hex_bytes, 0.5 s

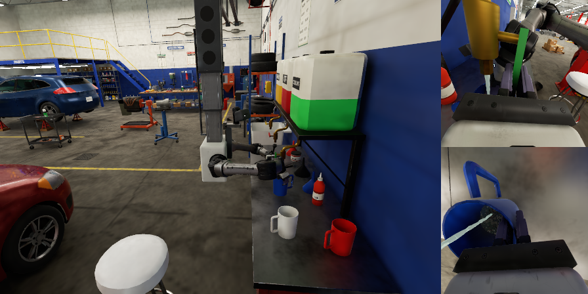R 432 779 1393, 38 91 15, 30 4 -95, 11. L 374 658 1471, 0 -14 -99, -100 3 0, 12. Camera 931, -1 34 94, 100 4 0

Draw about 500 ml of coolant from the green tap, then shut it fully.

800800800800800800FFF800800800800800800FFF
